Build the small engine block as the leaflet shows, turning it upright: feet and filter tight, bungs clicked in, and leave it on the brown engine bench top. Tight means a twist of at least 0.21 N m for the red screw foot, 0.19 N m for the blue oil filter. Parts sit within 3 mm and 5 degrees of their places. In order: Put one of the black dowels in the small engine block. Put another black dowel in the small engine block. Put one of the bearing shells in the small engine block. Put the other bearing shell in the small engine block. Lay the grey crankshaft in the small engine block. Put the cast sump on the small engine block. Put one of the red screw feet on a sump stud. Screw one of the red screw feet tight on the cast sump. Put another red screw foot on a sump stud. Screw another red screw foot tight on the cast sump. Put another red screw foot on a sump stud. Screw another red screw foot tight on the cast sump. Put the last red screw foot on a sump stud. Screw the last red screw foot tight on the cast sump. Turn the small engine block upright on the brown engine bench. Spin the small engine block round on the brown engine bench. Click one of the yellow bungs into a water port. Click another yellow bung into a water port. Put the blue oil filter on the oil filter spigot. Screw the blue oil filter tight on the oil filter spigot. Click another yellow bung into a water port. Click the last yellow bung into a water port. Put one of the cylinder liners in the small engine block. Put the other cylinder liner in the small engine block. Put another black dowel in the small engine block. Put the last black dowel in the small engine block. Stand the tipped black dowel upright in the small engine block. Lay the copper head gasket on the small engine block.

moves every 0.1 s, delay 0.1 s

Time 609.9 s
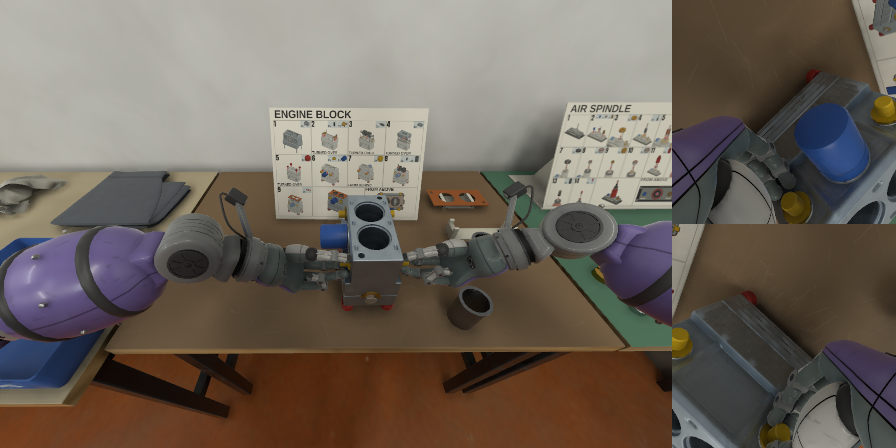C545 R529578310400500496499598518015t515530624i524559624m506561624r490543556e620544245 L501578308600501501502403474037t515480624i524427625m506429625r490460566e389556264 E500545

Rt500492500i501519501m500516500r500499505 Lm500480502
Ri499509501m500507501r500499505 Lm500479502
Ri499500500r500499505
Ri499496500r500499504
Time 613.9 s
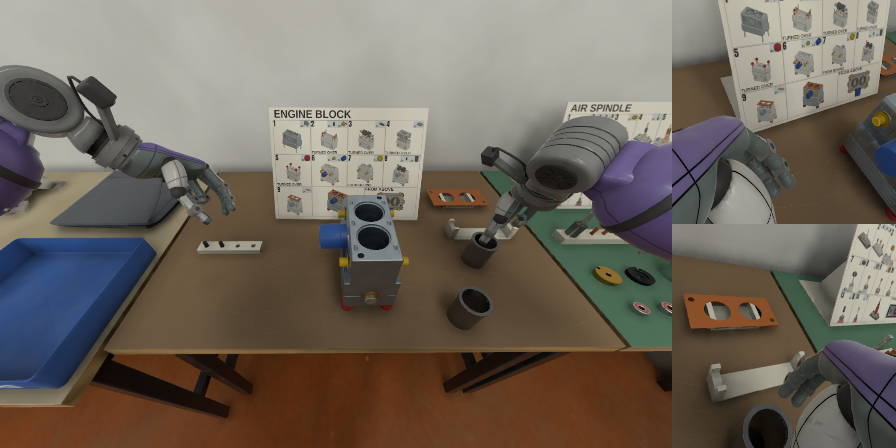C545 R582582334493600498572507569074t515502624i524591625m506591625r490541566e615539259 L443562327546578458475466409038t515480624i524427625m506427625r490460566e381539261 E500545

R507501504503498493500 L483492507512512507500
L483492507512512507500
R501500500500500499500 L483492507512512507500
R500500500 L483492507512513507500
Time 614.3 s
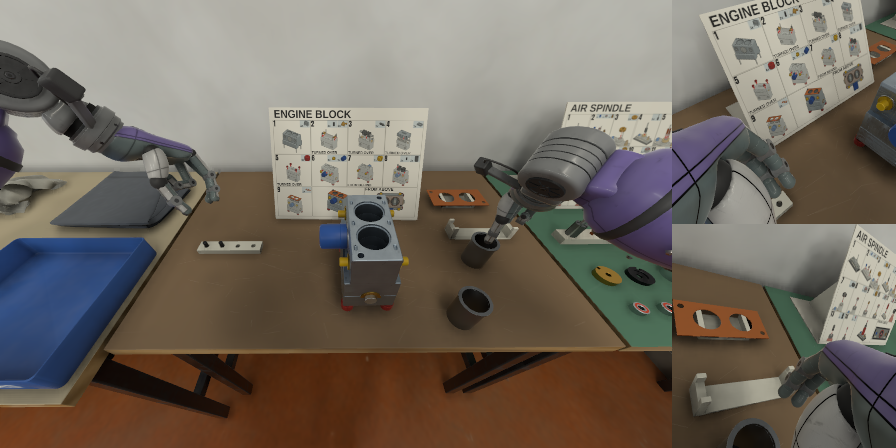C545 R585583335500600500571500570074t515502624i524591625m506591625r490541566e615540259 L435559330531589467461480410038t515480624i524427625m506427625r490460566e381537261 E500545

L483493507512513507500
L483493507513512508500
L483492507513512508500e497493496
Re501495500 L483492506512512507500
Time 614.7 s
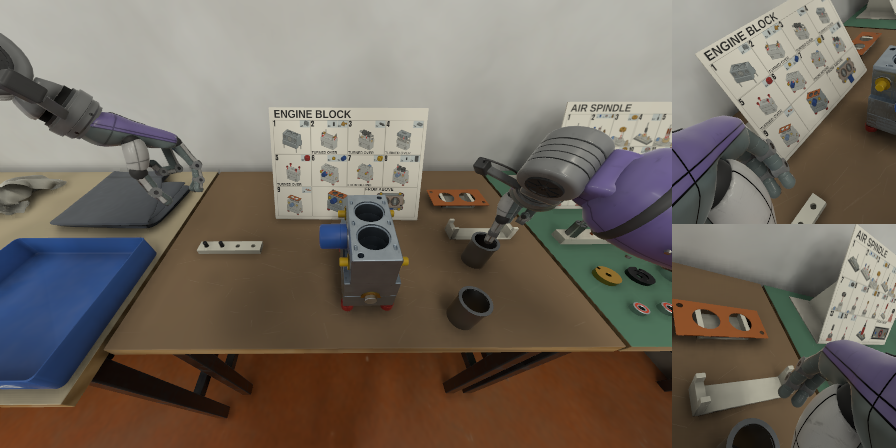C545 R585583335500600500571500570074t515502624i524591625m506591625r490541566e615540259 L428557333517596478448490415038t515480624i524427625m506427625r490460566e381536261 E500545

L483493506512512507500
L484493506512512507500
L484494505511511507500
L488496504508508505500
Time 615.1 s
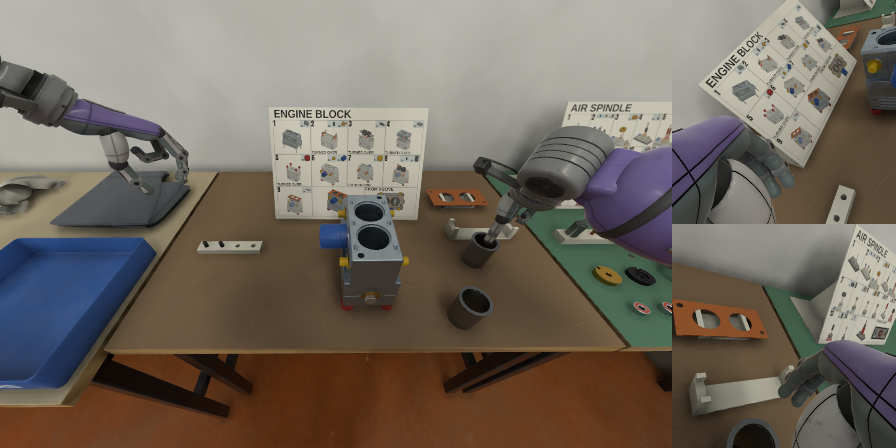C545 R584583335500600500571500570074t515502624i524591625m506591625r490541566e615538259 L420553337503600495433498426038t515480624i524427625m506427625r490460566e379534259 E500545

L493497503505505503500
L497499501
hold
L500500500
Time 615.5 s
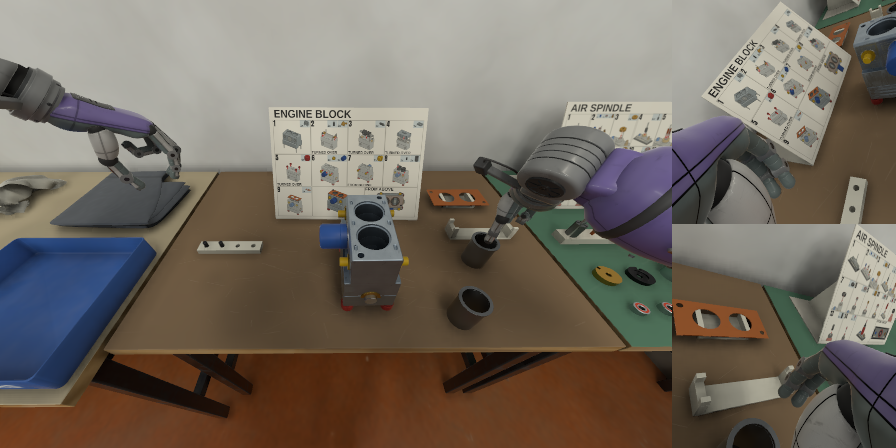C545 R585583335500600500571500570074t515502624i524591625m506591625r490541566e615538259 L417553338500600500430500429038t515480624i524427625m506427625r490460566e379534258 E500545

hold
R500501500
R500504500
R499508500
R498514501
R498520501501499499500
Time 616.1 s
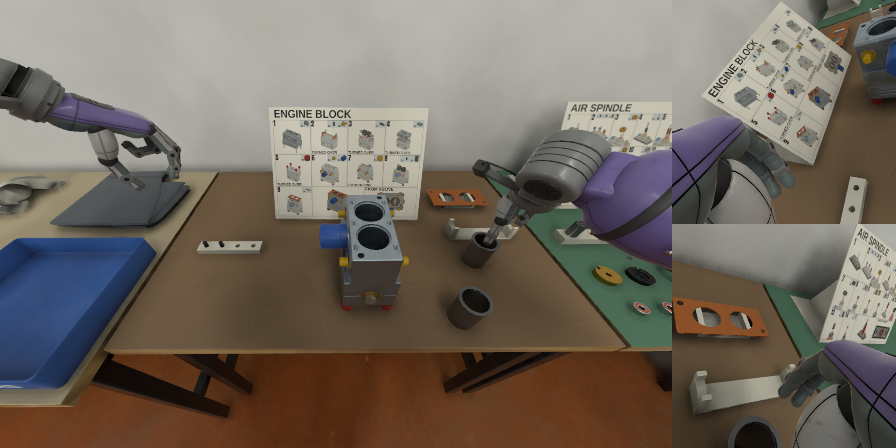C545 R584584335500600500571500570074t515502624i524591625m506591625r490541566e615539259 L417552338500600500430500429038t515480624i524427625m506427625r490460566e379534258 E500545

R499522501
R500520500500500500500
R500515500
R499510500
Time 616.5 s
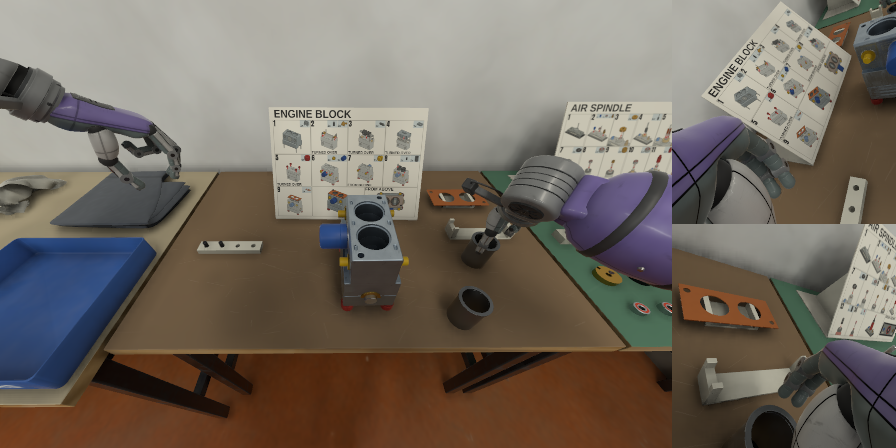C545 R584593335500600500571500570074t515502624i524591625m506591625r490541566e615542259 L417552338500600500430500429038t515480624i524427625m506427625r490460566e379534258 E500545

R500504500
hold
hold
hold
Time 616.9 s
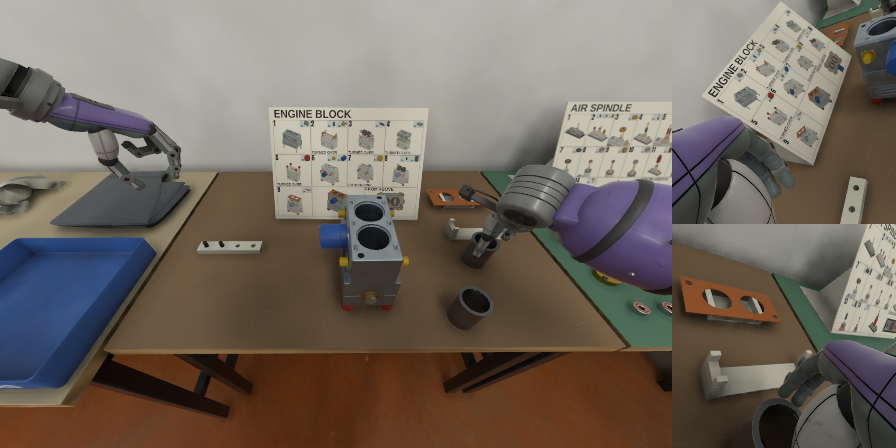C545 R584595335500600500571500570074t515502624i524591625m506591625r490541566e615543259 L417553338500600500430500429038t515480624i524427625m506427625r490460566e379534258 E500545

Rt500503500i500497500m500497500
Rt500505500i500494500m500495500
Rt500505500m500495500
Rt500505500i500494500m500495500
Rt500505500i500495500m500495500
Rt500505500i500495500m500495500
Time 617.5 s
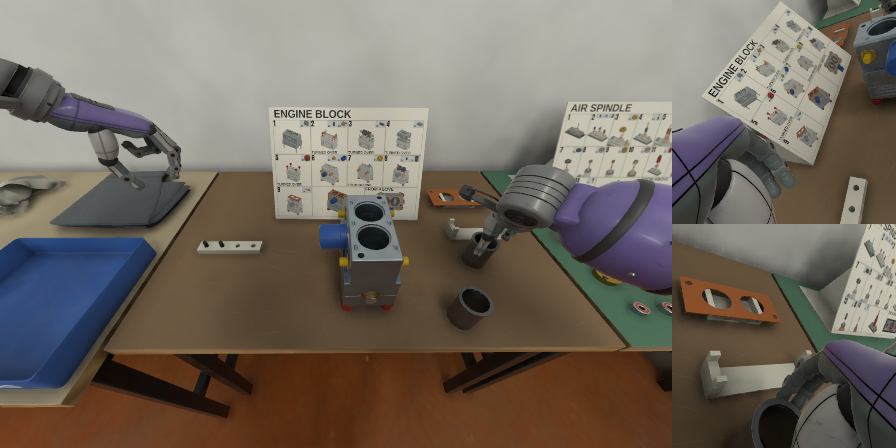C545 R584595335500600500571500570062t515508624i524584625m506585625r490541566e615543259 L417553338500600500430500429038t515480624i524427625m506427625r490460566e379534258 E500545

Rt500505500i500495500m500495500
Rt500504500i500495500m500495500
Rt500504500i500499500m500495500
Rt500499500i500501500m500498500
Rt500510499i499495500m500496499r500500499
Rt501521497i499489499m500491498r500500497
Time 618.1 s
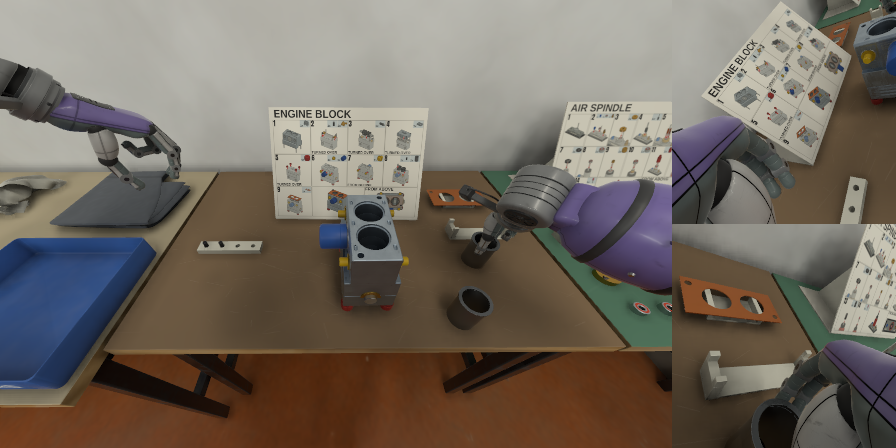C545 R584595336500600500571500570052t515512624i524580625m506579625r490541566e615543259 L417553338500600500430500429038t515480624i524427625m506427625r490460566e379534258 E500545

Rt502530494i499484498m500487496
R500497500r500500497
R499493500t502529494i498483497m499484496r500500497
R500487500i498483497
R500485500r500500497
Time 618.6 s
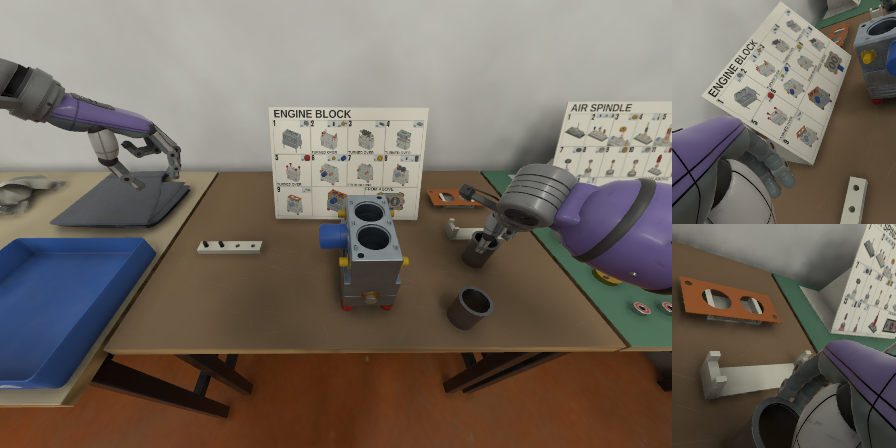C545 R584594335500600500571500570047t515516624i524578625m506577625r490541562e615543259 L417553338500600500430500429038t515480624i524427625m506427625r490460566e379534258 E500545

R500486500t502529493m500486496r500500497
R500490500
Rr500501497
hold
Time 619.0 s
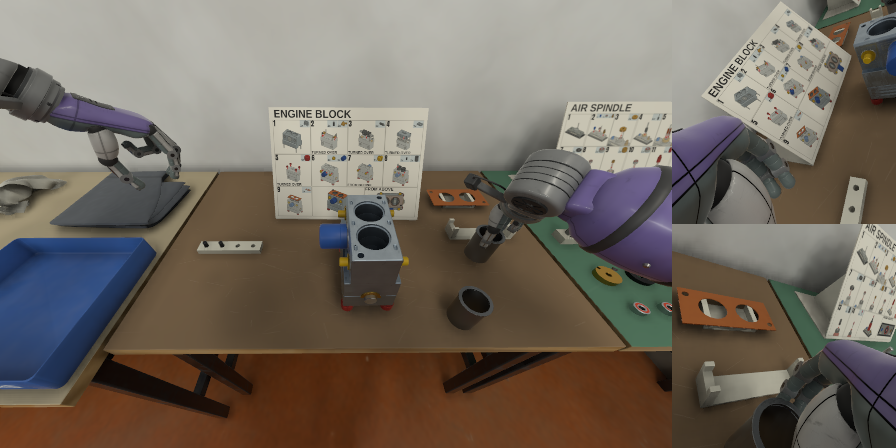C545 R584589335500600500571500570047t515515624i524578625m506577625r490541559e615541259 L417552338500600500430500429038t515480624i524427625m506427625r490460566e379534258 E500545

hold
R500492500r500501499
R499483500
R498469500500499500500
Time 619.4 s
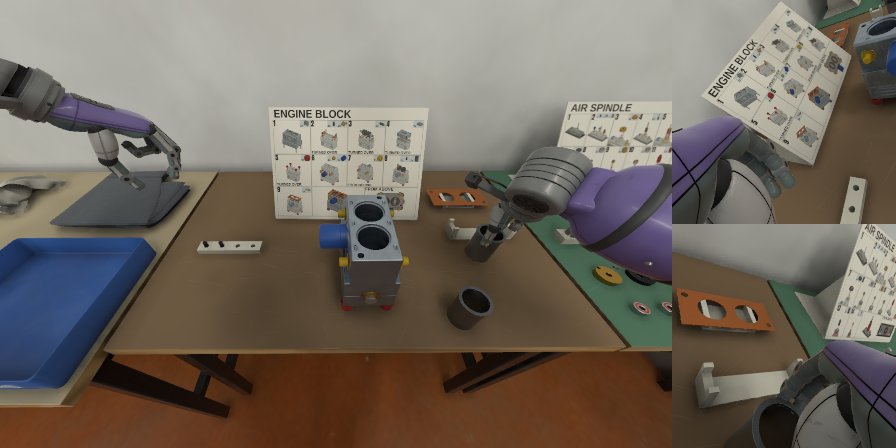C545 R584588335500600500571500570047t515516624i524578625m506577625r490542557e615541259 L417553338500600500430500429038t515480624i524427625m506427625r490460566e379534258 E500545

R495459500500497500500
R486454500500493500500
R477458499500488500500e497486509
R470466499500484500500
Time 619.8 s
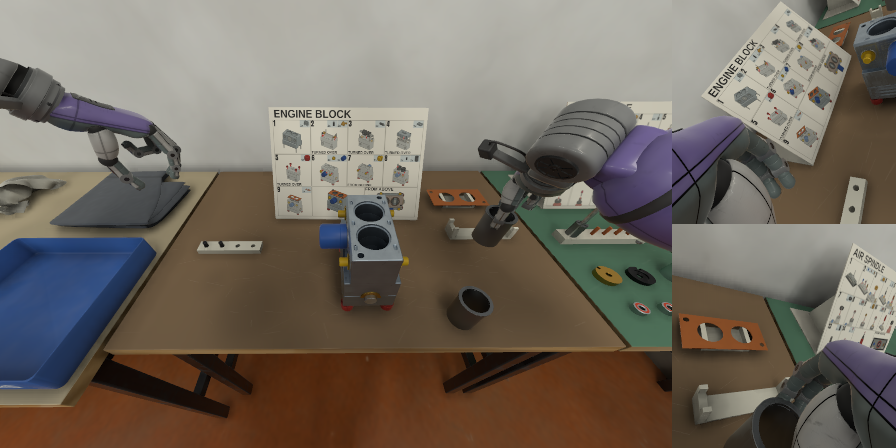C545 R581573335500600500567500574047t515516624i524578625m506577625r490542556e614537261 L417552338500600500430500429038t515480624i524427625m506427625r490460566e379534258 E500545

R467475498500482500500
R465481498500481500500
R465482499501481500500
R465483499501481500500
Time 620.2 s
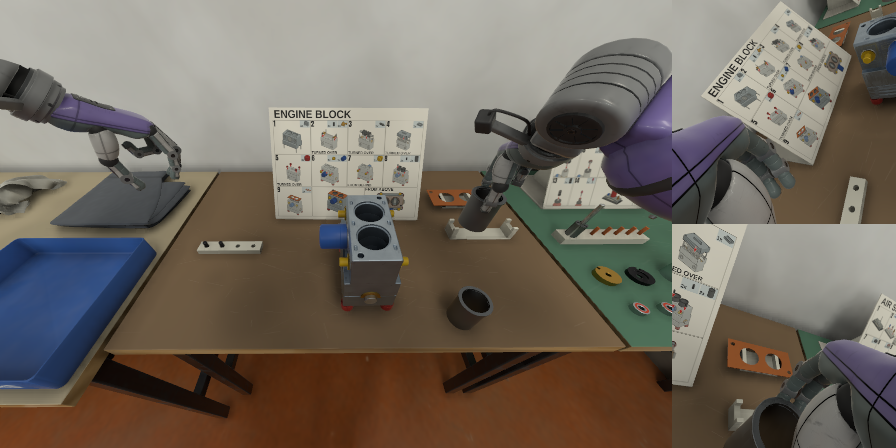C545 R566561335501600501544499590047t515516624i524578625m506577625r490542556e611533267 L417553338500600500430500429038t515480624i524427625m506427625r490460566e379534258 E500545

R466483499500481500500
R466483499500481500500e490492514
R465483499500481500500
R466482498501482500500
